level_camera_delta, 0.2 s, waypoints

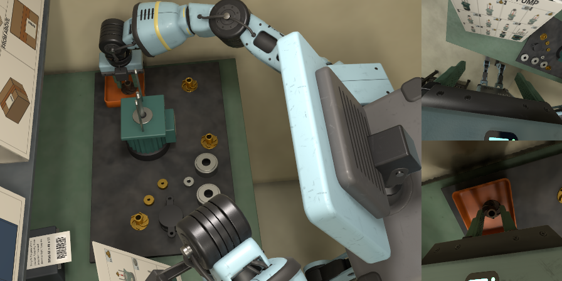R -279 1293 1035, 0 99 11, 100 -1 6, 35. L -21 877 302, 0 100 0, -22 0 98, 110. Base. Camera 1337, -3 84 54, 100 4 0

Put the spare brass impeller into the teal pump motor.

R502469500500500500500 L501500500500500500500 B500500500
